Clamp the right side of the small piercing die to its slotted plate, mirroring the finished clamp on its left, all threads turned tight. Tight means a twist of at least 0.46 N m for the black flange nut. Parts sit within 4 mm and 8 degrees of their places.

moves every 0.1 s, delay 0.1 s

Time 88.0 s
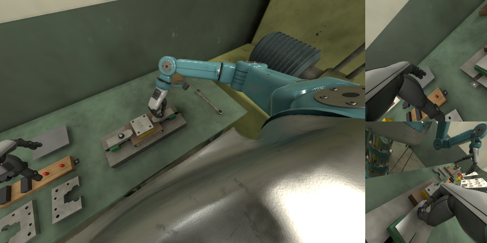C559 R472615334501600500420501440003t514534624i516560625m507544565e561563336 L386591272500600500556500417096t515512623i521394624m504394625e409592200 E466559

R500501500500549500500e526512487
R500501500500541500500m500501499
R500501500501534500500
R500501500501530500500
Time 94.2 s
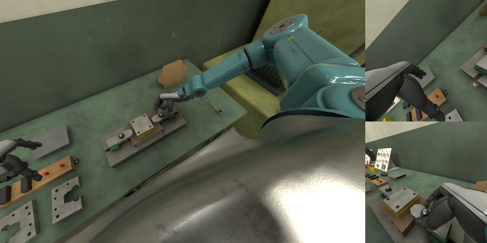C559 R473615335458572444420500560020t515522624i515572625m507543574e565534343 L386592272500600500556500417096t515512623i521394624m504394625e409592200 E466559

R501503499493488502500
R499501501494489503500
R499501501494489504500e479504502
R498503502490484505500e476516500
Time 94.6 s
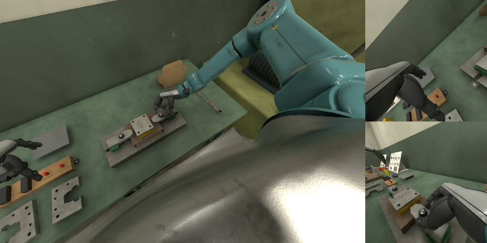C559 R473615335465565433412501547020t515522624i515572625m507543574e554531344 L386591272500600500556500417096t515512623i521394624m504394625e409592200 E466559

R497504503485477506500e464533498
R497504502484475504500e462540493
R497504501486478503500e463545488
R498503501488483502500e466544483
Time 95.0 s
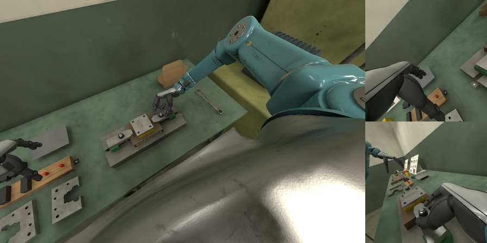C559 R473616335486548413401502517020t515522624i515572625m507543574e538547341 L386591272500600500556500417096t515512623i521394624m504394625e409592200 E466559

R499502501491487501500
R499501501495492500500
hold
R500500500499499500500
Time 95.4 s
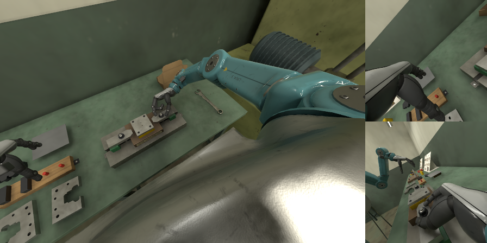C559 R473617335501538407400502500020t515522624i515572625m507543574e529558335 L386591272500600500556500417096t515512623i521394624m504394625e409592200 E466559

hold
hold
hold
hold
